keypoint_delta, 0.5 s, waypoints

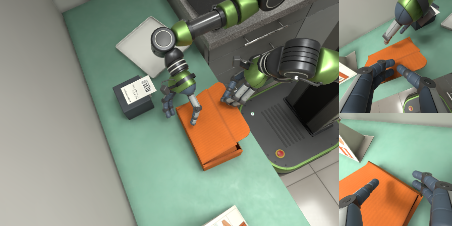R -60 737 300, -9 77 -63, -83 29 48, 72, tips 0 -45 145, 12 44 146, -12 44 147. L 84 681 331, -63 73 -26, 1 34 94, 4, tips 0 11 145, 12 -10 146, -12 -10 146. Base. Camera 1656, -12 91 39, 99 13 0

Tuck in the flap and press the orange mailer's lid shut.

R503510443549496516535512496t500500500i500500500m500500500 L500500500500502504500498496t500501500i500499501m500499501 B500500500
